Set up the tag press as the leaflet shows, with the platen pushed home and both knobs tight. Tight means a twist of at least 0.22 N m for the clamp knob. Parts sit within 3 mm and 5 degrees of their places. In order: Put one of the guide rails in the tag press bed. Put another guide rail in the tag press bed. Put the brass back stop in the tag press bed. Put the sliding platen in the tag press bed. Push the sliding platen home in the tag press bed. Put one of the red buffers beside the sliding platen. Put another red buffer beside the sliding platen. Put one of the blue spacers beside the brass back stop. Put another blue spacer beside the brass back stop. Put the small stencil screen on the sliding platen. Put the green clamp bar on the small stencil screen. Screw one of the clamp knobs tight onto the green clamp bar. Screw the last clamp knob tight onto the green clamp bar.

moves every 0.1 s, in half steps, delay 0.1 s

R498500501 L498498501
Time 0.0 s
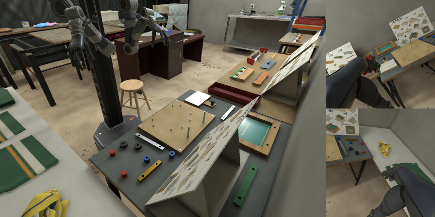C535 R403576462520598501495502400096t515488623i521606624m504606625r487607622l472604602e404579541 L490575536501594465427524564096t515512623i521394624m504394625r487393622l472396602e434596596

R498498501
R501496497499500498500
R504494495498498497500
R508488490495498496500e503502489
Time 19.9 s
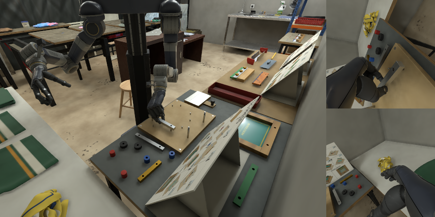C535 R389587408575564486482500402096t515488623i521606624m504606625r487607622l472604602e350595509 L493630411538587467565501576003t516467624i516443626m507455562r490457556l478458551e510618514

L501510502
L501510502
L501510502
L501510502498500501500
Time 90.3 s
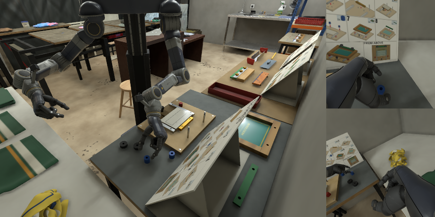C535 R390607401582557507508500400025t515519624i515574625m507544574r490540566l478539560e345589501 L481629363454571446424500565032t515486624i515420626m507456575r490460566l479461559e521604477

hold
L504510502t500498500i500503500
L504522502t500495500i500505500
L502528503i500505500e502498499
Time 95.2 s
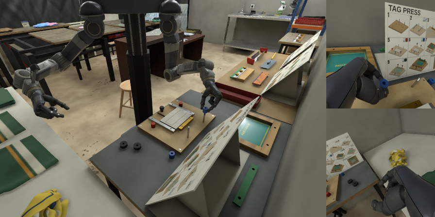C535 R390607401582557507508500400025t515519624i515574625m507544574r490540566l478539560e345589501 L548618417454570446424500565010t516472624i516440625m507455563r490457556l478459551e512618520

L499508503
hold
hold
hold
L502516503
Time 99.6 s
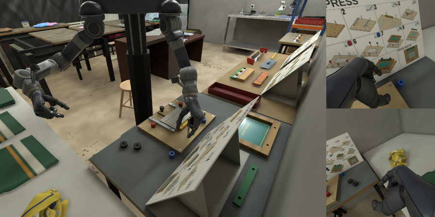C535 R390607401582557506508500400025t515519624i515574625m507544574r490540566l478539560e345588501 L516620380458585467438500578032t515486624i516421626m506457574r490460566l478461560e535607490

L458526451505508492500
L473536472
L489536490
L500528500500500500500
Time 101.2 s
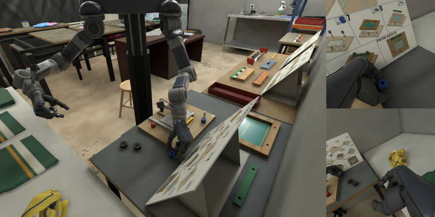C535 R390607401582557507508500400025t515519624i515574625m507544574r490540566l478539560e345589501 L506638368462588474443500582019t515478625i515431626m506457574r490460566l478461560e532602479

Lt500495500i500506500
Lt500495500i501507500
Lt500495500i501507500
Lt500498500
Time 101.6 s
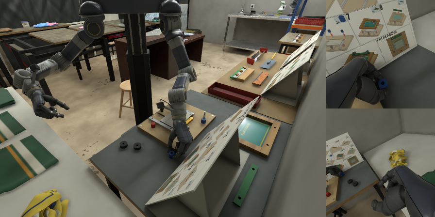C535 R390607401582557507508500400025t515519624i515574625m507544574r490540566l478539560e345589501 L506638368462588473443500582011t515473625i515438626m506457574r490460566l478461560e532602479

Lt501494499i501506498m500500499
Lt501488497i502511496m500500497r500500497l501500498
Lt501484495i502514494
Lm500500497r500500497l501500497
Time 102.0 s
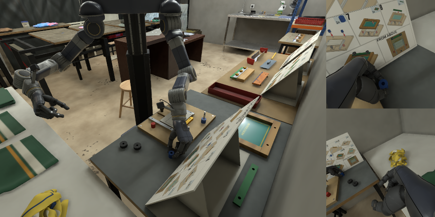C535 R390607401582557507508500400025t515519624i515574625m507544574r490540566l478539560e345589501 L506638368462588473443500582009t515472625i516440626m506456573r490460565l479461559e532602479

Lt501483495i502516494m500500497r500500497l501500497
Li503516495m500500497r500500497
L502496503t502484496m500500497r500500497l500500498
L503480505m500500497r500500497l500500498
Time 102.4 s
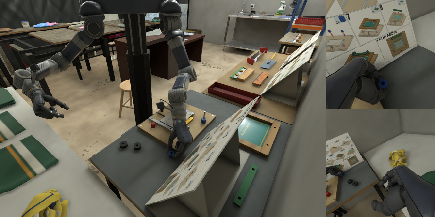C535 R390607401582557507508500400025t515519624i515574625m507544574r490540566l478539560e345589501 L506638368462588473443500582008t515472624i516440626m506456569r490460561l479461555e532602479

L505464508
L520450525m500500497r500499497l500499498
L535442542500502500500e525504525
L545438552m500500497l500499498e527506532
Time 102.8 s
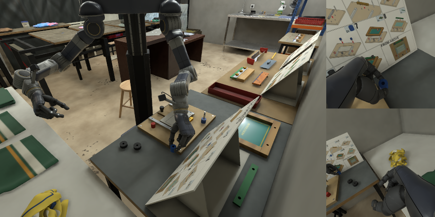C535 R390607400582557507508500400025t515519624i515574625m507544574r490540566l478539560e345589501 L508630371462588473443500582009t515472624i516440626m506456566r490460558l479460553e533603481

L548438557e523508533
L549440559m500499498r499499499l500499499e520508532
L548442557
L543458551
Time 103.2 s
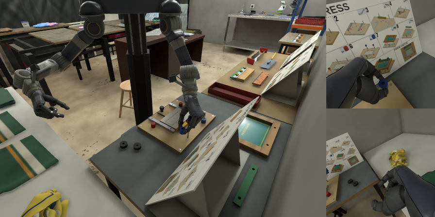C535 R390607401582557507508500400025t515519624i515574625m507544574r490540566l478539560e345589501 L518616383462588473443501582009t515472624i516440626m506456563r490459557l478459551e538605488

L534480543t503484496r500498499
L521506527
L509520511
L502518503
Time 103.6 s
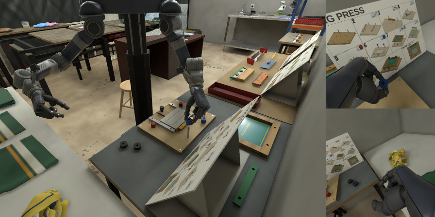C535 R390607401582557507508500400025t515519624i515574625m507544574r490540566l478539560e345588501 L524614390461588473443500582009t516472625i516440626m506455563r490457556l478458551e539607494

hold
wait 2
L501502502
L500506500
L502510499499500498500
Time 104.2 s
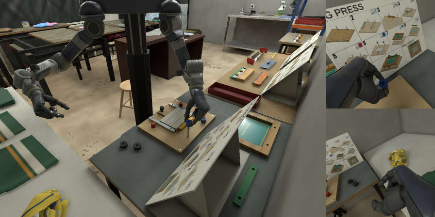C535 R390607401582557507508500400025t515519624i515574625m507544574r490540566l478539560e345588501 L524616390461588474444500583009t516472625i516440626m506455563r490457556l478458551e538608495

L503510501
L501510502
L501510502
L501506502
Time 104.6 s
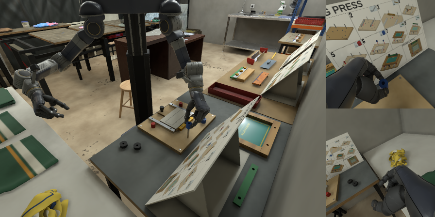C535 R390607401582557507508500400025t515519624i515574625m507544574r490540566l478539560e345588501 L525618390462589473444501583009t516472625i516440626m506455563r490457556l478458551e537608496

hold
hold
L501516502
L501532502
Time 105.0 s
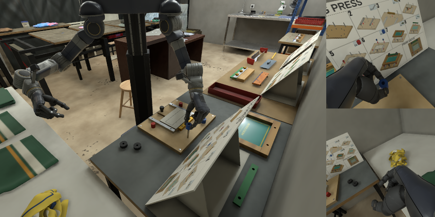C535 R390607401582557507508500400025t515519624i515574625m507544574r490540566l478539560e345588501 L525619390462589473444501583009t516472625i516440626m506455563r490457556l478458551e537609497

L499540503
L499540503
L501540502
L501536502e496504509
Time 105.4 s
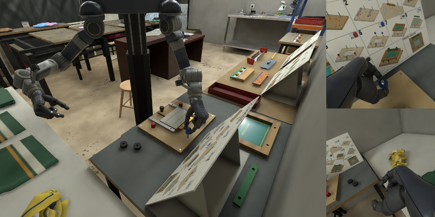C535 R390607401582557507508500400025t515519624i515574625m507544574r490540566l478539560e345588501 L525627390462589473444501583009t516472625i516440626m506455563r490457556l478458551e534610499

L501526502
L499516503
L499508503
hold
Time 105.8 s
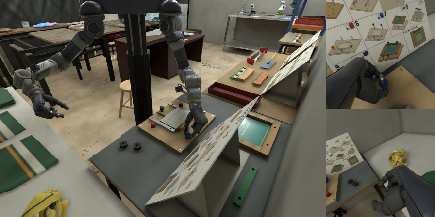C535 R390607401582557507508500400025t515519624i515574625m507544574r490540566l478539560e345588501 L525633390462589473444501583009t516472625i516440626m506455563r490457556l478458551e533611501

hold
Lt501492498i501508497
Lt500501500i500501500
L501498502t500502500i500499500
Lt500503500i500498500
Lt500503500i500497500
Lt500507500i499490500m500500502r500501502l500501502
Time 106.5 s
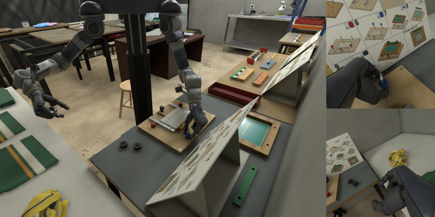C535 R390607401582557507508500400025t515519624i515574625m507544574r490540566l478539560e345588501 L525634390462589473444501583013t516474625i516438626m506455563r490457556l478458551e533611501

Lt499511499i499485499m500500504r500503503l500501504
Lt499507500i499488499m500501504r500502506l500501503
Li499494499m500500506r500501504l501501505
Lm500500506r500500503
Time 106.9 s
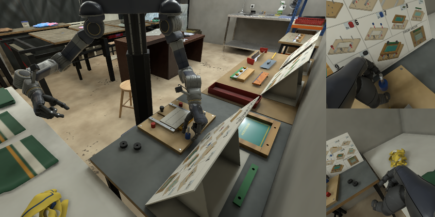C535 R390607401582557507508500400025t515519624i515574625m507544574r490540566l478539560e345588501 L525634390462589473444501583029t515483624i515424625m506456567r490460560l478460555e533611501

Lm500500506r500500502l501501504
Lm500501504r500500502
L501486502r500500502
L501468502r500500502l500500501
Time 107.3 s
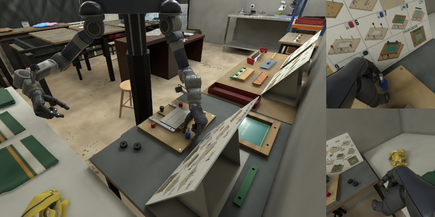C535 R390607401582557507508500400025t515519624i515574625m507544574r490540566l478539560e345588501 L525633390462589473444501583028t515483625i515423625m506456574r490460563l479461559e533611501

L514452503r500500502
L535442504r500500502
L549448503
L544466503
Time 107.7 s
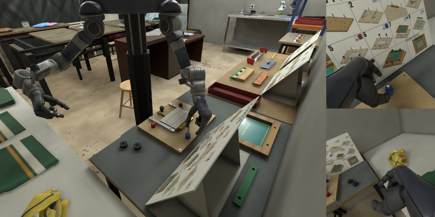C535 R390607401582557507508500400025t515519624i515574625m507544574r490540566l478539560e345588501 L529623390462589473443501582028t515483625i515423625m506457574r490460566l478461560e536610499

L530484503
L513492501
L504498502
hold
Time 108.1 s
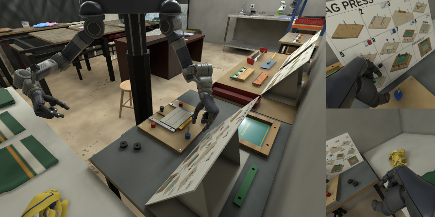C535 R390607401582557507508500400025t515519624i515574625m507544574r490540566l478539560e345588501 L535620390462589473444501583028t515483625i515423625m506457574r490460566l478461560e539608498

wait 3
Lt500503500i501496501m500500504r500500501
Lt500512501i502486502m499497520r500502512l501502505
Lt500522500i504480501m498477542r498488541l501500525
Lt500524498i505476498m498445545r497454554l497476546
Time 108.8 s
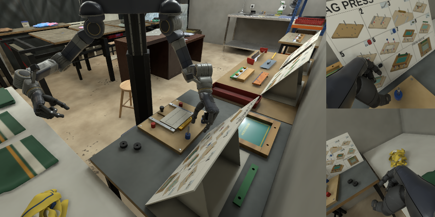C535 R390607401582557507508500400025t515519624i515574625m507544574r490540566l478539560e345588501 L535620390462589473444501583040t515490625i516414627m506457587r490462573l479462563e539608498

Lt500518497m499447530r496436541l492441539
Li503491498m500463509r499445516l492437518
Lm500482500l497461499
L501498502r501487498l500486495
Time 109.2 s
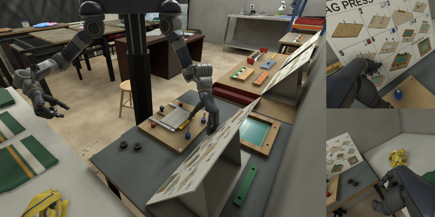C535 R390607401582557507508500400025t515519624i515574625m507544574r490540566l478539560e345588501 L535620390462589473444501583096t515511623i521395624m504401625r487400623l472405607e539608498

Lr501493498l500494497
L501496502t500492501i500506501m500504500r500499499l500503502
L506484506501498497500t500482501i500516501m500512500r500510499l500510504
L514470515t500483501m500512500r500512500e517490497
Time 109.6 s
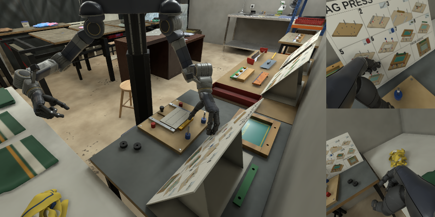C535 R390607401582557507508500400025t515519624i515574625m507544574r490540566l478539560e345588501 L535619390462589473443501582095t515508623i521398625m504397625r488394622l472401605e539608498

L535478537504496495500t500486500i500512500m500512500r500512500l500511502
L560496559506494491500t500493500m500512500r500512500l500504500
L575508567510492489500t500495500i500506500m500510500r500512500
L583510564510492489500i500505500m500505500r500505500l499500500
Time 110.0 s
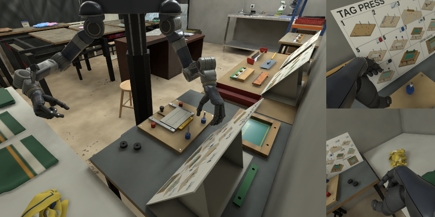C535 R390607401582557507508500400025t515519624i515574625m507544574r490540566l478539560e345588501 L544616399468591475440501580063t515491624i521413625m504413625r488411622l473415609e541608501

L590512553510492486500t500497500i500501500m500499500r500504500
L592514541512490485500t500492500i500502500m500501500l500501500
L597514527513490487500t500498500e531486504
L601514515511490488500t500495500i500505500m500503500e540478496
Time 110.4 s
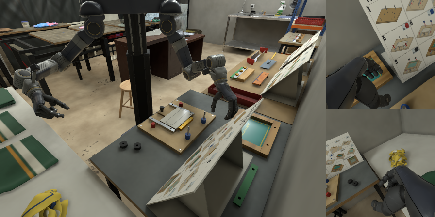C535 R390607401582557507508500400025t515519624i515574625m507544574r490540566l478539560e345588501 L564619410479596481435501576054t515486624i521416625m504416625r488417621l472415609e542609507

L604512501511490488500t500504500i500501500m500501500e543472485
L603512487511490488500e542464473
L599512473511490488500e545458462
L595510464510490486500e544452454
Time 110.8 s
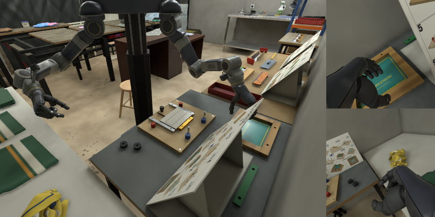C535 R390607401582557506508500400025t515519624i515574625m507544574r490540566l478539560e345588501 L587623409488599489429499571055t515488624i521418625m504418625r488417621l473416609e551603504

L591510453509492487500
L586508446508492490500
L578508444508492490500
L572508445508494490500
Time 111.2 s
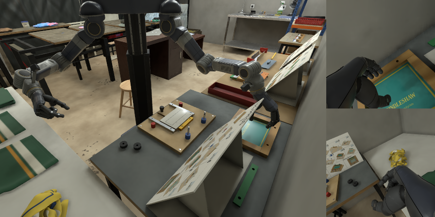C535 R390607401582557506508500400025t515519624i515574625m507544574r490540566l478539560e345589501 L607625399496600496425499566056t515489624i521418625m504417625r488417621l473416609e560591492

L552514458505496492500
L527520476501496494500
L511518491
hold
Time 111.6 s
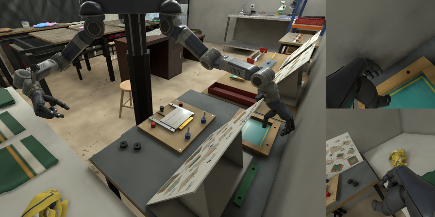C535 R390607400582557507508500400025t515519624i515574625m507544574r490540566l478539560e345589501 L617629391500600500423499564056t515489624i521418625m504417625r488417621l473416609e561579479

hold
hold
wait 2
L498498501
L496498500
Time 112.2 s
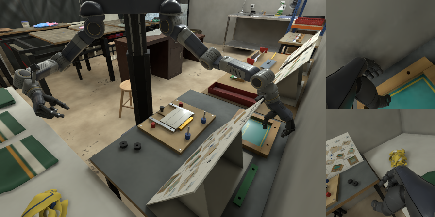C535 R390607401582557507508500400025t515519624i515574625m507544574r490540566l478539560e345589501 L618630391500600500423500564056t515489624i521418625m504418625r488417621l473416609e561579478

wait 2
L499498503
hold
L499500503t500495500i500505500m500505500r500505500l500505500
L499510503
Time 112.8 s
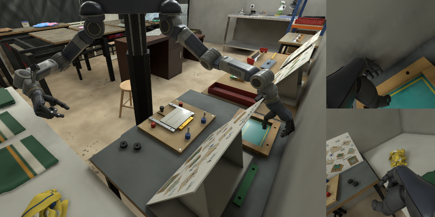C535 R390607401582557507508500400025t515519624i515574625m507544574r490540566l478539560e345589501 L617630391500600500423500564056t515489624i521418625m504418625r488417621l473416609e560579478

L499522503t500495500i500505500m500505500r500505500l500505500
L502528503t500496500i500505500m500505500r500505500l500505500
L501526502t500496500i500505500m500505500r500505500l500505500
L501524502i500505500m500505500r500505500l500505500
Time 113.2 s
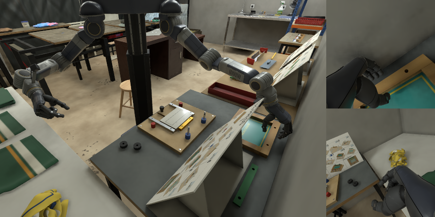C535 R390607401582557507508500400025t515519624i515574625m507544574r490540566l478539560e345589501 L618634391500600500423500564045t515483624i521424625m504423625r488423622l473422609e560579477

L499518503t500496500i500505500m500505500r500505500l500505500
L499508503i500505500m500505500r499505500l500505500
Lt500496500i500505500m500505500r499505500l500505500
Lt500496500i500505500m500505500r500505500l500505500
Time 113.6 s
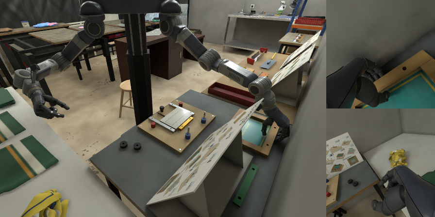C535 R390607401582557507508500400025t515519624i515574625m507544574r490540566l478539560e345589501 L618638391500600500423500564034t515479624i521430625m504430625r488429622l472428609e559579476

Lt500496500i500505500m500505500r500505500l500505500
Lt500496500i500499500m500499500r500505500l500505500
Lt500492499i500504499m500502499r500505500l500504500
Lt502478494i499511497m500506498r500503499
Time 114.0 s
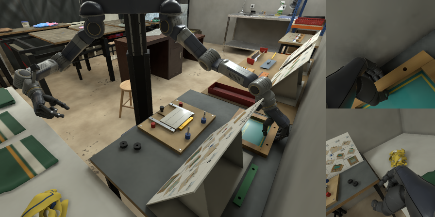C535 R390607401582557507508500400025t515519624i515574625m507544574r490540566l478539560e345589501 L618638391500600500423500564028t515477624i521434626m504434626r487434622l472434609e559579476

Lt503467487i499519493m500510496r501506498
Lt504465486r501507498
Lt504465486i499520493m500511496l500502500
L499498503500500500500
hold
L499492503
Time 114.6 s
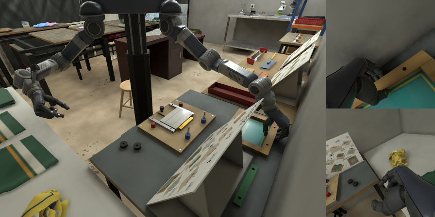C535 R390607401582557507508500400025t515519624i515574625m507544574r490540566l478539560e345589501 L618638391500600500423500564024t515474624i520435625m504435625r487435622l472438609e559579476

L499470503
L499442503
L498414501
L497392502t501464485m501508497e520470502
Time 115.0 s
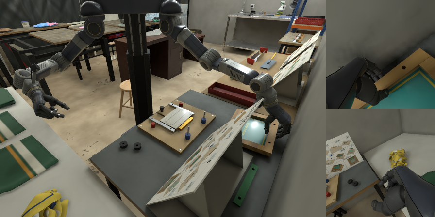C535 R390607400582557507508500400025t515519624i515574625m507544574r490540566l478539560e345589501 L618632391501600500423501564024t517475624i520435625m504436625r488438622l472439609e560579478

L496384505e523462500
L488392515
L467412535
L446436557502502503500t499464485
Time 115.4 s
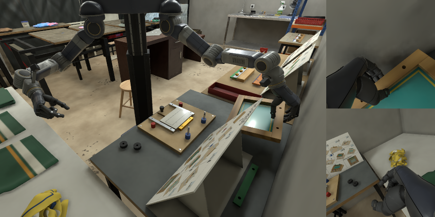C535 R390607401582557507508500400025t515519624i515574625m507544574r490540566l478539560e345588501 L617610392501600499423501564024t518475625i520435625m504437624r488439621l472439609e564574480

L431472574
L423496581502502503500
L419508581e485558559
L416510576505502504500
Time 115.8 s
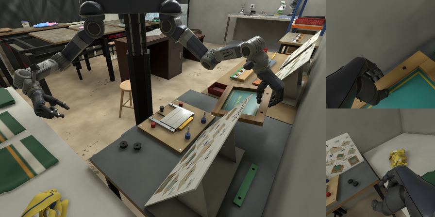C535 R390607401582557507508500400025t515519624i515574625m507544574r490540566l478539560e345588501 L603602406501600499424501565024t517475624i520435625m504436625r488438621l472439609e564585492

L413514571
L409514566503504505500
L405514559t499464485
L400514548e463536523
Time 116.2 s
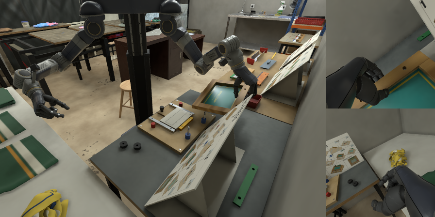C535 R390607401582557507508500400025t515519624i515574625m507544574r490540566l478539560e345588501 L584604421500600500425500566024t517475624i520435625m504436625r488438622l472439609e557597503

L396516534505502504500e465530512
L393518517505504504500e467522497
L392520490503504505500e473514479
L398520465503504505500e483500458
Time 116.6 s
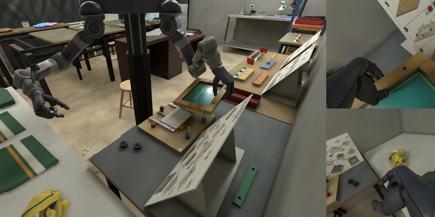C535 R390607401582557507508500400025t515519624i515574625m507544574r490540566l478539560e345588501 L562607429499600501426498567024t516475624i520435625m504436625r488437622l472439609e549605506

L412518442503504505500e493488440
L427516425503504505500e498478428
L440514415e496470422
L454512418501502502500e494470430
